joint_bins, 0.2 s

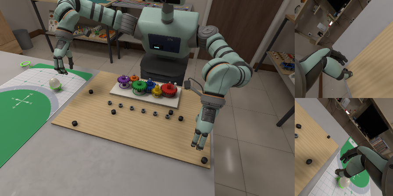R joints 143 95 -105 107 -114 74 -155, 634 -315 125, 0 0 -100, 100 -1 0, 28, tips 13 19 105, 20 60 105, 5 60 105. L joints 97 52 -36 72 83 -101 63, 772 231 72, -1 0 -100, -100 0 1, 29, tips 13 -19 105, 20 -60 105, 5 -60 105. Torso joints 37. Base. Camera 1075 151 482, -71 -19 -67, -29 96 3

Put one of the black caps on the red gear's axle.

128 128 128 128 128 128 128 91 128 128 128 128 128 128 128 128 128 128 126 132 99 121 148 94 91 128 128 128 128 128 128 128 128 128 128 128 128 128
